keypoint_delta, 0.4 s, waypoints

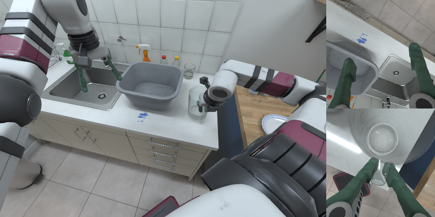R 185 448 383, 2 93 36, 100 -3 2, 9. L -207 275 355, 0 100 0, -85 0 -52, 100. Camera 606, 0 76 65, 100 0 0

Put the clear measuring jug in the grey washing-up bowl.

R477372554506495512487495515 L499500499501500501501499501
